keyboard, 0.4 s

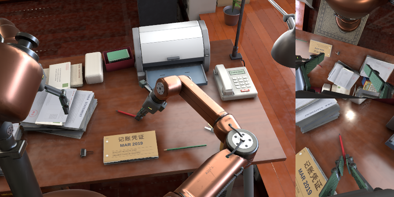R -108 1046 887, -48 85 21, 41 0 91, 11. L -375 710 622, 0 100 0, -100 0 -9, 138. Camera 1810, -5 73 69, 100 7 0

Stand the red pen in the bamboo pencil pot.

R> d48 r55 s22 k3 q6 l8 x11
